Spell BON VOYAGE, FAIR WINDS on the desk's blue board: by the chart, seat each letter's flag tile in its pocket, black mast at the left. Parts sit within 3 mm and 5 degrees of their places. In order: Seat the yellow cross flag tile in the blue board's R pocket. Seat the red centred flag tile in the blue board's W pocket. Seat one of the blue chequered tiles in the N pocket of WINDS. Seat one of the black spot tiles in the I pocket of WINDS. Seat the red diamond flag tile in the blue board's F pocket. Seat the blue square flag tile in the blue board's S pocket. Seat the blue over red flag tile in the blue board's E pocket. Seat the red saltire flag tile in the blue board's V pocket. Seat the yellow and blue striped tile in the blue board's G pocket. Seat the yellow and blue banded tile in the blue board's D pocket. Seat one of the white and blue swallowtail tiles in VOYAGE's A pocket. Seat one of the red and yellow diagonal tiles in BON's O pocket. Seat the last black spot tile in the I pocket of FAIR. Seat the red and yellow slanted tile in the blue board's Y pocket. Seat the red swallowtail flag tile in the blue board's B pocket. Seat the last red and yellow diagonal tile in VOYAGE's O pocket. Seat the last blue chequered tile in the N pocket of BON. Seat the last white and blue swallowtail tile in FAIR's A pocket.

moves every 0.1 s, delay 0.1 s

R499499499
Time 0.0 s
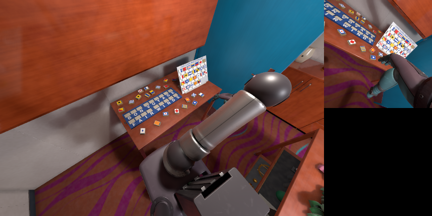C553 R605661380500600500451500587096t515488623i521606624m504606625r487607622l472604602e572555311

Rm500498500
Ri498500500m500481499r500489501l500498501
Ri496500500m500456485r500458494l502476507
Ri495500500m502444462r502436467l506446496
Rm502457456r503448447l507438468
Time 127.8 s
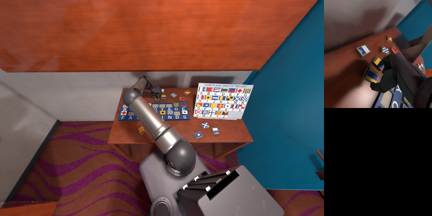C553 R484694436500600500595500530036t515512624i515581625m506544574r490540566l479539559e461602345

hold
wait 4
R502499500
hold
hold
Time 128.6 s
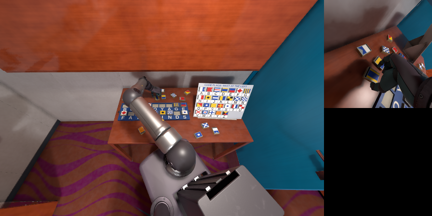C553 R484695436500600500595500531036t515512624i515581625m506544574r490540566l479539559e461603345

hold
hold
R501505499500501500500t500511500i500490500
R502511499t500505500i500496500r500500499
R502516499i500496500r499500500
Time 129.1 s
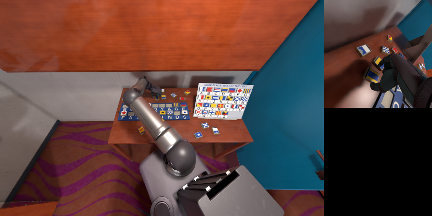C553 R485696436500600500595500530029t515516624i515577626m506544574r490540566l479539559e461604346

R502515500t500503500i500496500r499500500
R501512500r500500501
R501507499t500504500
R500503499500500500500i500496499
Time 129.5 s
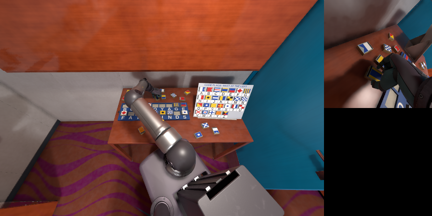C553 R485701436500600500595500530025t515519625i515573626m506544574r490540566l478539559e462607347

Rt501508499i501491498m500500498r500500498l500500498
Rt501510498i501489498m500500497r500500497l501500497
Rt501512498i501488498m500500497
Rt501513497i501487497m500500497r500500497l501501497
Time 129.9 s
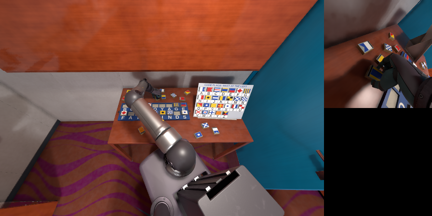C553 R485701436500600500595500530023t515520624i515572625m506544572r490540564l479539557e461607347

Ri502486497m500500497r500500497
Rm500500497l500500498
Rt501513498m500500497r500500497l500500498
R501496500
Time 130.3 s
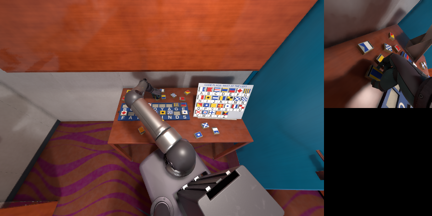C553 R485701436500600500595500530023t515520624i516572625m506544568r490540561l479540554e461607347

R501491500m500500497r500501497l500501498
R503482498500499500500
R506472495500497500500m500500497r500501498l500501498
R513466488499491500500
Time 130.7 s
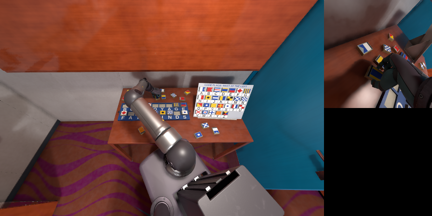C553 R485698435500600500595500530023t515520624i516572625m506544565r490541558l478541553e461606346

R523466478498483499500
R533472467498474499500m500501499r499501499
R542481458497467498500
R547489452497463498500
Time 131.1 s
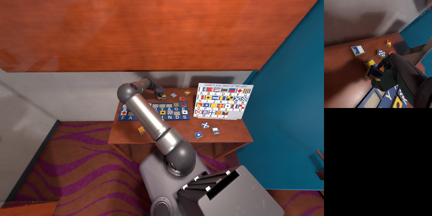C553 R493688428501600498587500549023t515520624i516572625m506545563r490541557l478541551e459591340

R550495449497461497500r500501499
R550498448498460497500
R550500448498460497500
R549502448499460497500
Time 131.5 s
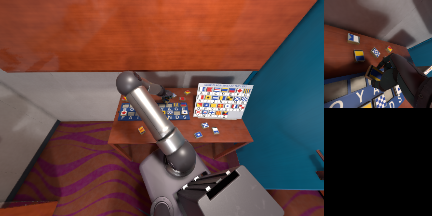C553 R512686410506600496553500585023t515520624i516572625m506545563r490542556l478541551e470567336

R548504449499461497500
R544507452499463497500e557481517
R538511458500468498500e548494520
R528515468500475499500e534505520
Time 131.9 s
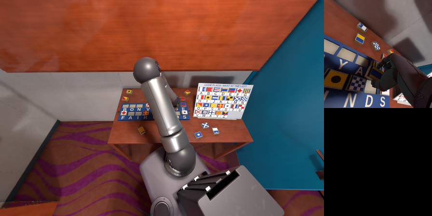C553 R525688397511599498517500599023t515520624i516572625m506545563r490542556l478541551e484560340

R518516479500484500500e521512518
R510515488
R504511494
R502508497500499500500
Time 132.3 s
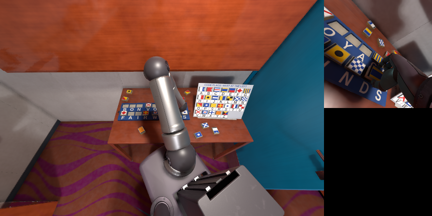C553 R531693390512599500498500600023t515520624i516572625m506545563r490542556l478541551e493563347

hold
hold
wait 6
R499502500
R499505501501501500500
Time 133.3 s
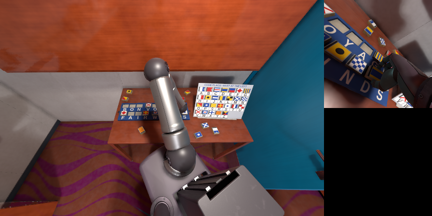C553 R531694389512599500498500600023t515520624i516572625m506545563r490542556l478541551e492565347

R499507501
R499507500
R499506499
R498505499500500501500
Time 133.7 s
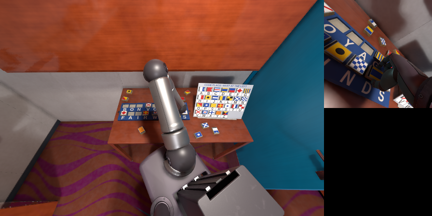C553 R531696390512599501499499600023t515520624i516572625m506545563r490542556l478541551e491567349

R499504500500500504500
R502503500500500508500
R504504500500500510500
R504503499500500510500
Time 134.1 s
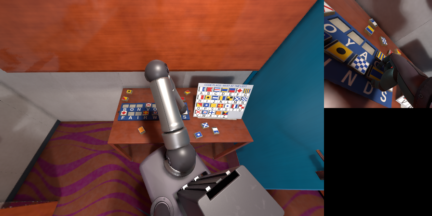C553 R531698390509600501499499600023t514520624i515571625m506545563r490542556l478541551e494568350

R503502499
hold
hold
hold
